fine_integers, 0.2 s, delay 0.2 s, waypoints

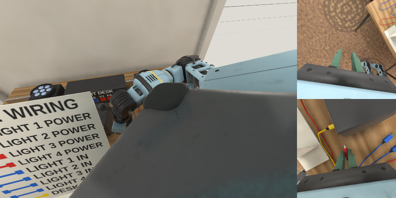R 394 -213 60, 23 13 -97, 49 -87 0, 10. L 288 570 332, 35 0 -94, -1 -100 0, 30. Base. Head -58 48. Camera 139 -67 566, 36 -57 -74, -85 -53 0
39395,-21250,5962,-29496,-7811,-3910,1049,28804,57026,33170,-30899,109,-5510,3034,0,0,0,-10107,8375

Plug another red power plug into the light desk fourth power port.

42583,-26334,8962,-31184,537,-4140,46,28804,57025,33222,-30944,76,-5493,3034,-17,-12,-8,-9994,8362
